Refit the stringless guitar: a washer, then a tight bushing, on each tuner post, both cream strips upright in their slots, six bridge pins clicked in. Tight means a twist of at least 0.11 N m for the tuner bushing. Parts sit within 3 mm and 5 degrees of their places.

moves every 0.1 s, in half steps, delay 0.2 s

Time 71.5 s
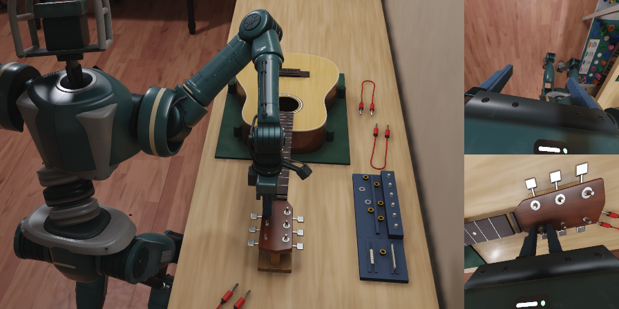C540 R520749504500600500489500401021e517669575 L356692646499600500596501472110e301661601

R544456518
R569470530
R586492537
R595508539
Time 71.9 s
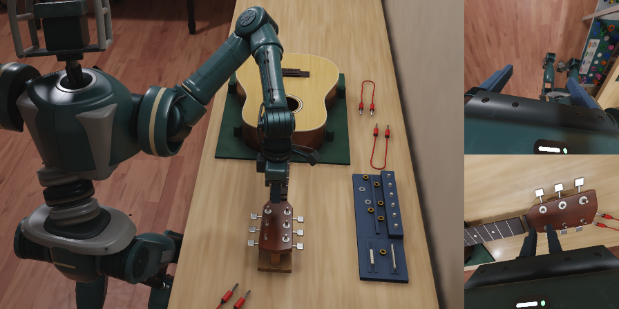C540 R529741508500600500489500401021e515670580 L356692646499600500596501472110e301661601

R597518539
R594526537
R594532537
R592536538e521526494
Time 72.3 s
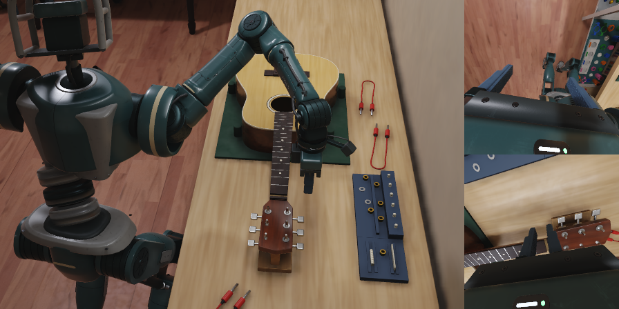C540 R550744517500600500489500401021e518676583 L356692646499600500596501472110e301661601

R592538536e523526490
R590542536e526532487
R590544534e528538485
R583546531e529538480
